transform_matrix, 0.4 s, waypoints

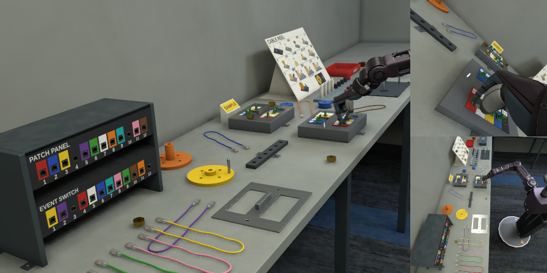R 468 -477 56, 3 0 -100, 97 -26 3, 0, tips 12 33 103, 14 42 105, 5 38 53, -9 36 47, -19 35 43. Base. Camera 260 1039 529, 40 -86 -32, -91 -40 -8
matrix: 0.257 0.966 0.033 0.468 0.966 -0.257 -0.002 -0.477 0.006 0.033 -0.999 0.056; gripper: 0.000; thumb: 0.012 0.033 0.103; index: 0.014 0.042 0.105; middle: 0.005 0.038 0.053; ring: -0.009 0.036 0.047; little: -0.019 0.035 0.043
base: 0.000 0.000 0.000

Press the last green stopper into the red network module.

matrix: 0.255 0.967 0.014 0.469 0.967 -0.255 -0.001 -0.479 0.003 0.014 -1.000 0.061; thumb: 0.016 0.059 0.090; index: 0.020 0.014 0.088; middle: 0.005 0.037 0.054; ring: -0.009 0.036 0.048; little: -0.018 0.035 0.043
